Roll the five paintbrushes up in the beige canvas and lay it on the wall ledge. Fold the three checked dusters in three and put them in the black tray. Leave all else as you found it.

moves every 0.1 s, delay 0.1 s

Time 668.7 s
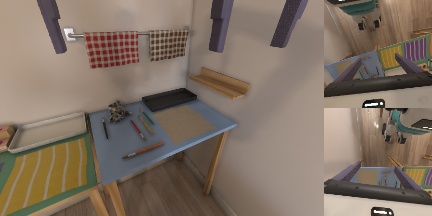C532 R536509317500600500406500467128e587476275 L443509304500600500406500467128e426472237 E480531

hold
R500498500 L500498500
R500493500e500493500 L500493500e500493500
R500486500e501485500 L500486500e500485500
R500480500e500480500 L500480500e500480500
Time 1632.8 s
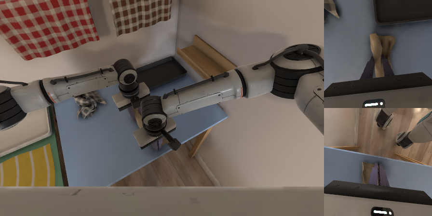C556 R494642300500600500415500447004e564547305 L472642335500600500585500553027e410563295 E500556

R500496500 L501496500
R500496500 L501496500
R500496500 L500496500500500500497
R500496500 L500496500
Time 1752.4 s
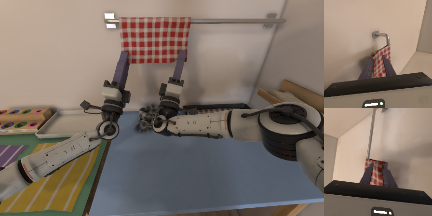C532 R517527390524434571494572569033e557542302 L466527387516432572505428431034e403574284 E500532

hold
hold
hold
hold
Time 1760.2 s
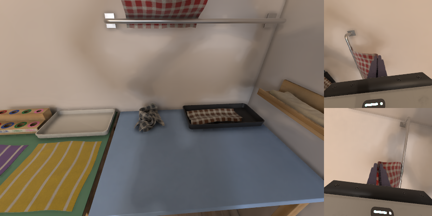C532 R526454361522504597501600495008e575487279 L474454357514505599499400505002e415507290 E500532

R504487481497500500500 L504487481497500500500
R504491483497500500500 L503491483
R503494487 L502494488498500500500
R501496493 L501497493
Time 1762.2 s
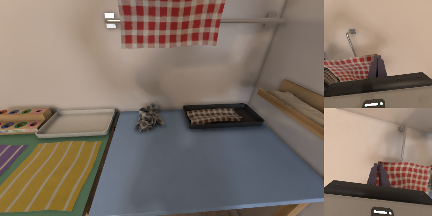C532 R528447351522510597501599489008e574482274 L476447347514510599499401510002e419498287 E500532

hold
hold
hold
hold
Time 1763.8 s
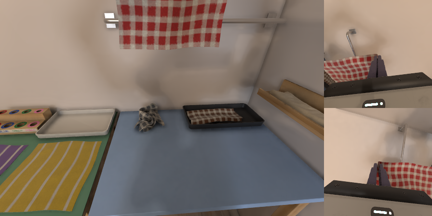C532 R528447351522510597501599489008e574482274 L476447347514510599499401510002e419498287 E500532

hold
hold
hold
hold
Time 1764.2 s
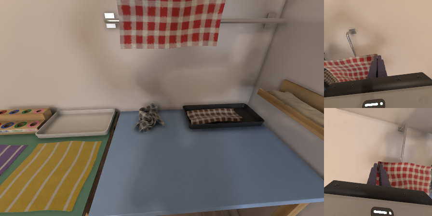C532 R528447351522510597501599489008e574482274 L476447347514510599499401510002e419498287 E500532

hold
hold
hold
hold
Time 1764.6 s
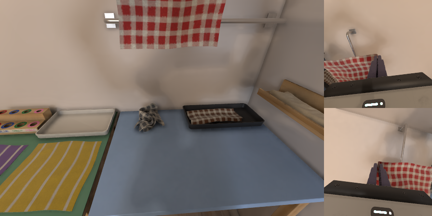C532 R528447351522510597501599489008e574482274 L476447347514510599499401510002e419498287 E500532

hold
hold
hold
hold
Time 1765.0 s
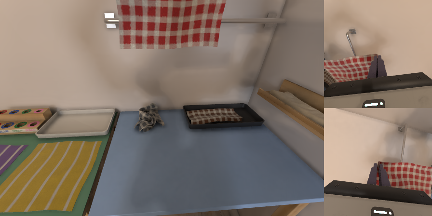C532 R528447351522510597501599489008e574482274 L476447347514510599499401510002e419498287 E500532

hold
hold
hold
hold
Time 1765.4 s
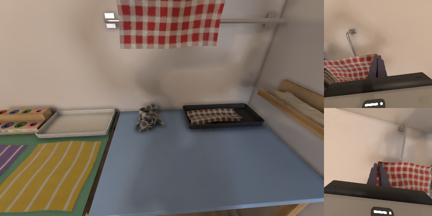C532 R528447351522510597501599489008e574482274 L476447347514510599499401510002e419498287 E500532

hold
hold
hold
hold
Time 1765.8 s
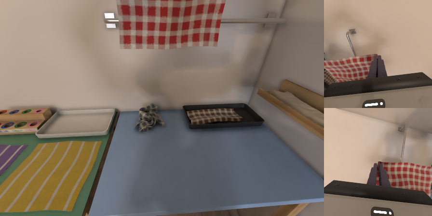C532 R528447351522510597501599489008e574482274 L476447347514510599499401510002e419498287 E500532

B501500496
B505500484
B510500468
R502501501 L502500502 B514499452
R502501501 B516499442
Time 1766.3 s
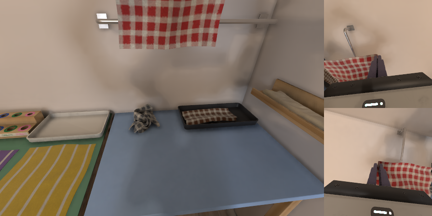C532 R532448350524510596501599489008e577483272 L481448347516510598499401510002e422499289 E500532

R502500500 L502500500 B518499438
B517499440
B515499449
B511500462
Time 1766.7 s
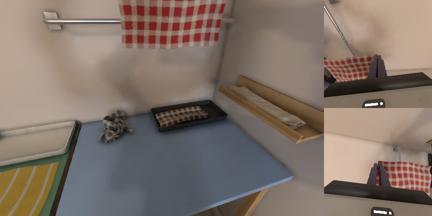C532 R531452351523511597501599489008e576487273 L479452348515510598499401510002e422503287 E500532

B505500479
L498499499
R498499499 L498499498
hold
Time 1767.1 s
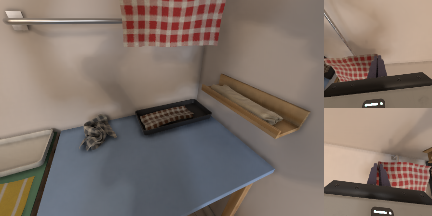C532 R531448350522511597501599489008e578483273 L480448346513510599499401510002e423499285 E500532

hold
hold
hold
hold
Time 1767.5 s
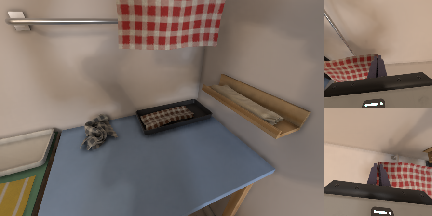C532 R531448350522510597501599489008e577483273 L480448346514510599499401510002e423499286 E500532

hold
hold
hold
hold
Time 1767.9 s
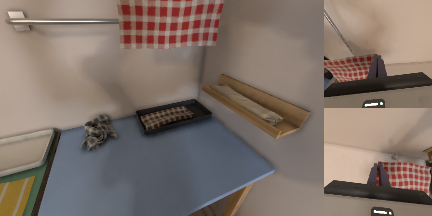C532 R531448350522510597501599489008e577483273 L480448346514510599499401510002e423499286 E500532

hold
hold
hold
hold
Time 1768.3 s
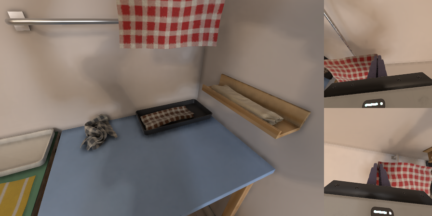C532 R531448350522510597501599489008e577483273 L480448346514510599499401510002e423499286 E500532

hold
R500502502 L500502501
R499505504 L500505502
R499510507500499500500 L500510503499499500500
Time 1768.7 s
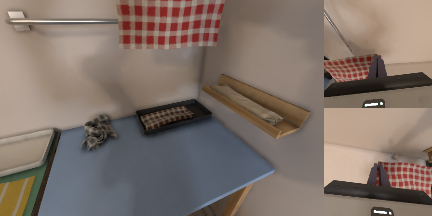C532 R531448351522510597501599489008e577483273 L480448346514510599499401510002e423500286 E500532

R499513510499498499500 L499514504499498499500
R499517512499498499500 L499517505499498499500
R498519514499498500500 L500519506499498500500
R498520515499498500500 L500519506498498500500
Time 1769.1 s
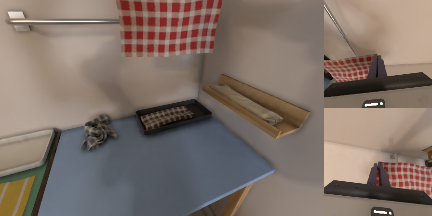C532 R530454355520511597502599488008e579486276 L479454348511511599498401511002e421503288 E500532

R498520515499498499500 L500520506498497499500
R498520514499497499500 L500520505
R498519514499497500500 L499520506499498500500
R498520514499498500500 L499519506498498500500
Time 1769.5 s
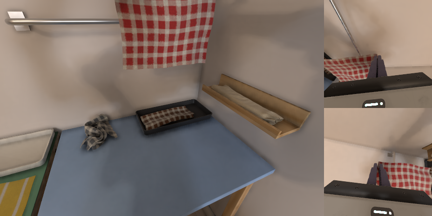C532 R529463361517512598503599487008e582491280 L479463351508512599497401513002e420507290 E500532

R498520515499498499500 L500520506498497499500
R498519515499498499500 L500520506
R498520514499498499500e505508504 L500520505499498500500
R497520514499497499500 L499520505499498499500
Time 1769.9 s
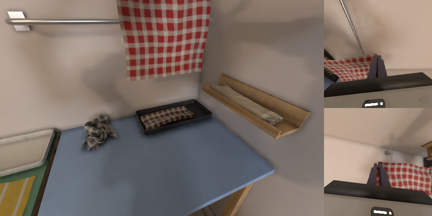C532 R528472368514514598504599485008e584496283 L479472353505514599496401514002e420512292 E500532

R498519514 L500520506499498499500
R499520515499498500500 L500520507498498500500
R500521514499498500500 L501520507498498500500
R502521513 L503521509
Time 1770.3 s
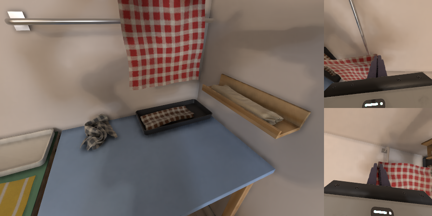C532 R527481374511515598506599484008e586500285 L479481356502516599494401516002e419517293 E500532

R504522513499499499500 L505522511499499499500
R505523513 L505523512
R506523513 L506523512
R506524513499500500500 L506524512
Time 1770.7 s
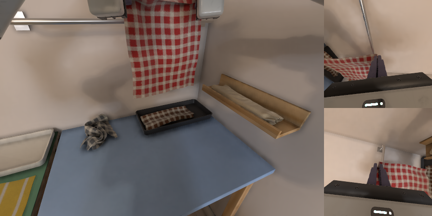C532 R529490380509516598507598483008e588506288 L481490361500517599493402517002e419522295 E500532

R506524512 L506524512499500500500
R506523512e506509502 L506523512
R507523513 L507523512
R506523512499500499500 L506524513499500500500
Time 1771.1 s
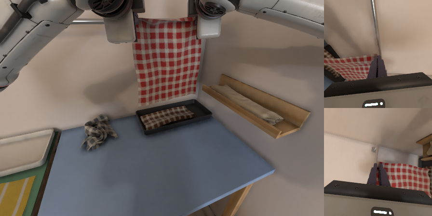C532 R532501386509517598507598482008e591511289 L483501366500518598493402518002e419529296 E500532

R506524512 L506523513
R506520511 L505521511499501499500
R505518510 L505517509
R503512507499500500500 L503512506
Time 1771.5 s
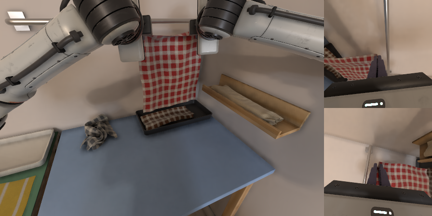C532 R534511391509518598508598481008e593516291 L486511372501519598493402519002e420535297 E500532

R502507504 L502508504
R501503501
L500501500
L500500500
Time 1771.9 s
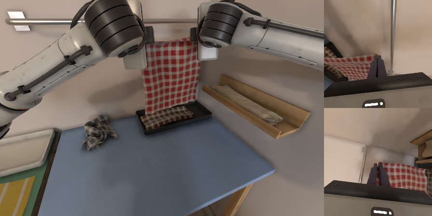C532 R535515393509519598508598481008e593518291 L487515374501519598492402519002e420537297 E500532

hold
hold
hold
hold
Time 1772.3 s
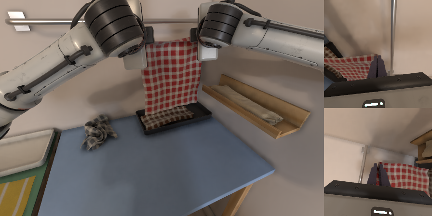C532 R535515393509519598508598480008e593518291 L487515374501519598492402519002e420537297 E500532

hold
hold
hold
hold
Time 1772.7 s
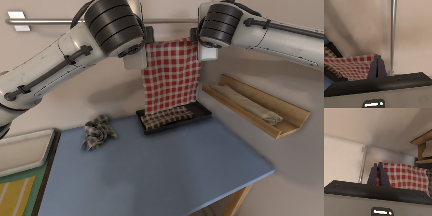C532 R535515393509519598508598480008e593518291 L487515374501519598492402519002e420537297 E500532

hold
hold
hold
hold
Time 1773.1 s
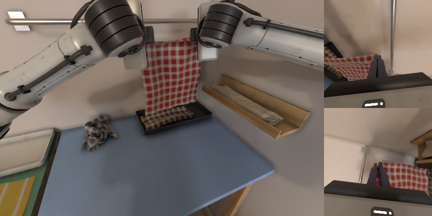C532 R535515393509519598508598480008e593518291 L487515374501519598492402519002e420537297 E500532

hold
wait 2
Re500492497
Re500482493 Le500496500
Re499476491
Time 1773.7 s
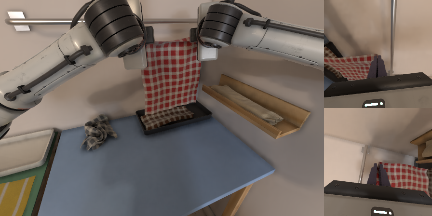C532 R535515393509519598508598481008e593517291 L487515374501519598492402519002e420537297 E500532

Re497475490
Re496476489
Re494476489
Re493476489
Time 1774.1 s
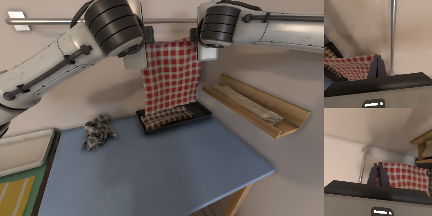C532 R535515393509518598508598481008e592506287 L487515374501519598492402519002e420537297 E500532

hold
hold
hold
hold
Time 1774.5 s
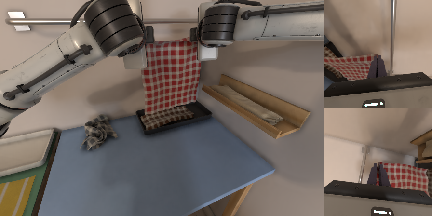C532 R535515393509519598508598480008e590500284 L487515374501519598492402519002e420536297 E500532

hold
hold
hold
R500501502 L500501501
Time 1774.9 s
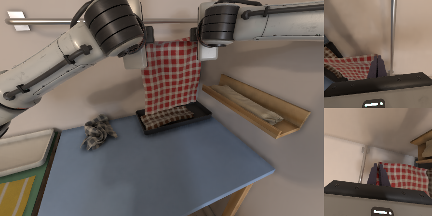C532 R535515393509519598508598480008e590500284 L487515374501519598492402519002e420536297 E500532

R499502503 L499502503
R498503506 L498504507
R498504509e494500503 L497506510
R498506511 L497507512
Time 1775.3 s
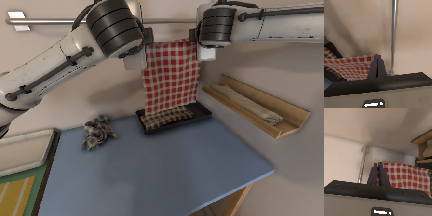C532 R535516395509519598508598480008e589501285 L486516376501519598492402519002e420537297 E500532

R497506512 L497508513
R498507513 L497509514500499500500
R497507512 L497508514
R497507512 L497508513
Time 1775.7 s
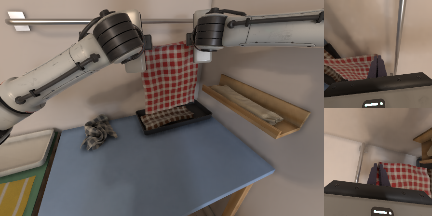C532 R534518400509519598508598480008e586502287 L485520382500519598492402519002e420539297 E500532

R497506512 L496508514
R497506513 L496508514
R497507513 L496507513
R496506512501500500500 L496507513
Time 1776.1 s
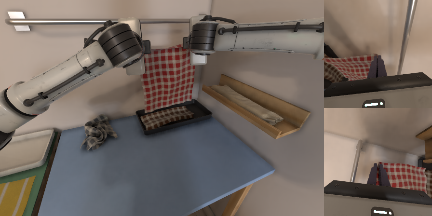C532 R532522406509519598508598480008e582505290 L483523388500519598492402519002e420542297 E500532

R495506512 L496507513
R495507512 L495508512
R495507512 L495507512
R495506512 L494507512
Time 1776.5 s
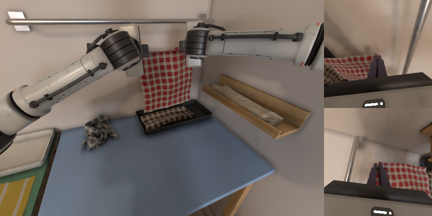C532 R530525412510518598508598481008e578509293 L481526393500519598492402519002e419543297 E500532

R495506512 L495506512
R496507512 L495507512
R495507511 L496507511
R496507509 L496507509
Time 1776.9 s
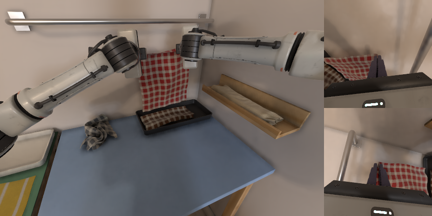C532 R528528417510518598508598481008e573512295 L479529399500519598492402519002e419545297 E500532

R496507508 L497507507
R498507506e492503502 L497507506e498499500
R498506505 L498506505
R499503503 L498504503
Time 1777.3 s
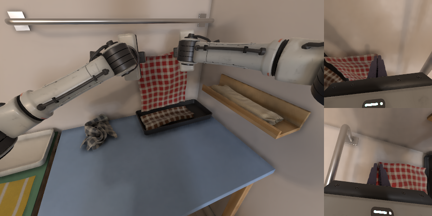C532 R527531420509518598508598481008e569515296 L478532402500519598492402519002e419546297 E500532

R499503502 L499503502499500500500
hold
hold
hold
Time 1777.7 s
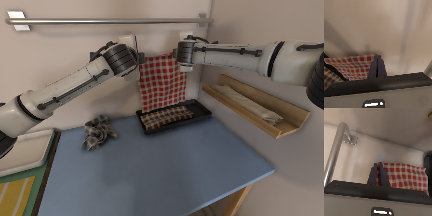C532 R526531421509518598508598481008e567516297 L477533403500520598492402520002e419545297 E500532

hold
hold
hold
hold
hold
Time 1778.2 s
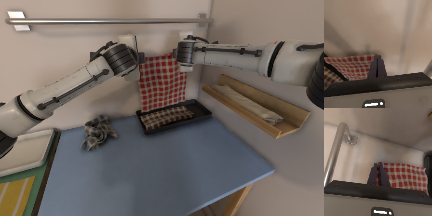C532 R526531421509518598508598481008e567516297 L477533403500520598492402520002e419545297 E500532

hold
hold
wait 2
R500501500 L500501500
R500502500499500500500 L500502499
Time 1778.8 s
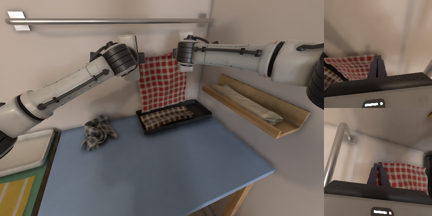C532 R526531421509518598508598481008e568516297 L477533403500520598492402520002e419545297 E500532

R500505500 L501503498499500499500
R500507500498500499500 L501504498498500499500
R501508500498500499500 L502505497498500499500
R501508498498500499500 L502506495498500499500
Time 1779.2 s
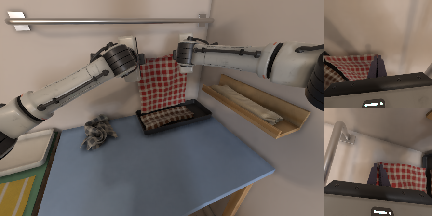C532 R527534421510520597509597479008e567516297 L478535402500521598491403521002e419546297 E500532

R502509496498500499500 L502506494498501499500
R502508494498500499500 L502506494498501499500
R503507493497500499500 L503507493498500499500
R504507493 L504508492498499499500
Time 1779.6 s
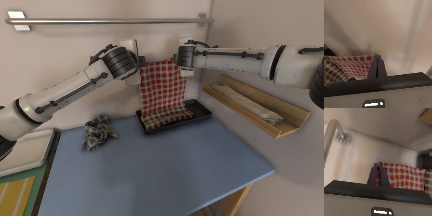C532 R527537419510523597510597476008e569516297 L479537399502524597490403524002e418547296 E500532

R503507492498500499500 L504508492498500500500
R503507492498500499500 L504507492498500500500
R504506492498500499500 L502507492497500499500
R504507492498500500500 L504506492
